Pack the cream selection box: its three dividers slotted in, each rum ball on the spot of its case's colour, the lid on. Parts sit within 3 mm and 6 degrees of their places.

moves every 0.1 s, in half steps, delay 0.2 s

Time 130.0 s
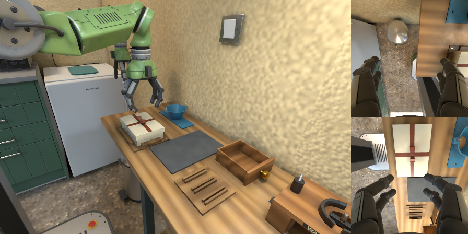C527 R475555383500600501582499557068t518458647i518542647m482542647r482458647e429498321 L436555467500600500556500417126t518574647i518426647m482426647r482574647e383496411

R529500429
R520500452
R510500475
R503500490
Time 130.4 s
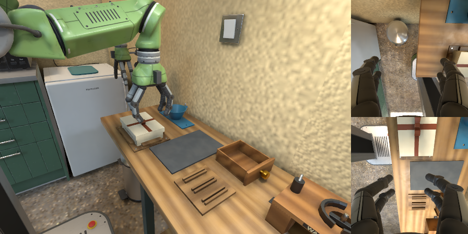C527 R482555368500600501582500557069t518457647i518542647m482542647r482457647e425498316 L437555467500600500556500417126t518574647i518426647m482426647r482574647e383496411

hold
R498500498
hold
hold
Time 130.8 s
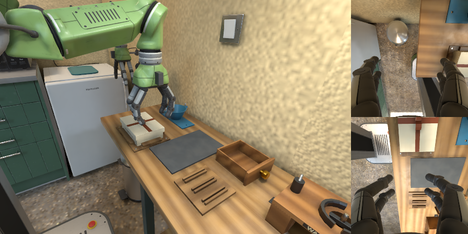C527 R483555367500600500582500557069t518457647i518542647m482543647r482457647e425498316 L437555467500600500556500417126t518574647i518426647m482426647r482574647e383496411

hold
hold
hold
hold
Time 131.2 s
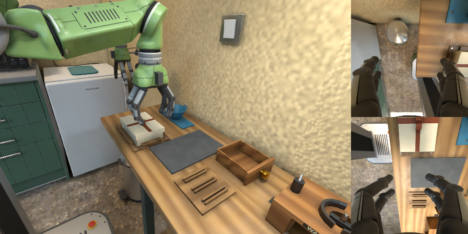C527 R483555367500600500582500557069t518457647i518542647m482543647r482457647e425498316 L437555467500600500556500417126t518574647i518426647m482426647r482574647e383496411

hold
hold
hold
hold
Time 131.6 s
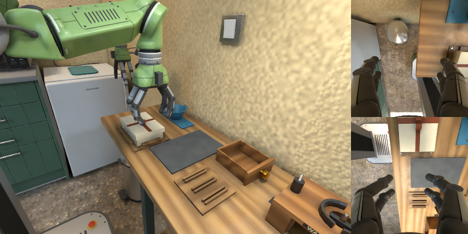C527 R483555367500600500582500557069t518457647i518542647m482543647r482457647e425498316 L437555467500600500556500417126t518574647i518426647m482426647r482574647e383496411

done
